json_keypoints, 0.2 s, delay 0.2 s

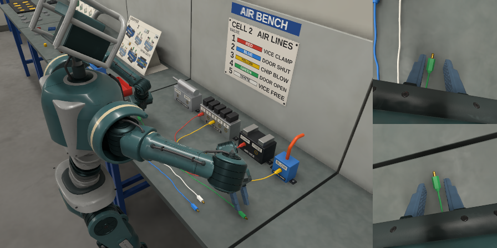R 376 -417 54, 0 -47 -88, -100 1 -1, 32. L 384 338 56, 8 46 -89, 99 -17 0, 32. Base. Camera -229 -903 943, 48 65 -58, 81 -59 0
{"right": {"points": [375.8, -361.0, 160.1, 402.5, -417.7, 54.5, 350.1, -417.1, 53.9]}, "left": {"points": [375.0, 283.4, 162.2, 410.2, 333.6, 55.8, 358.5, 342.4, 55.8]}, "base": [0.0, 0.0, 0.000]}

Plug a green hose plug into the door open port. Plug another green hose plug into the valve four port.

{"right": {"points": [376.8, -368.9, 129.3, 403.0, -426.0, 23.8, 350.6, -425.4, 23.4]}, "left": {"points": [371.9, 278.5, 129.8, 406.5, 328.9, 23.3, 354.7, 337.3, 23.3]}}
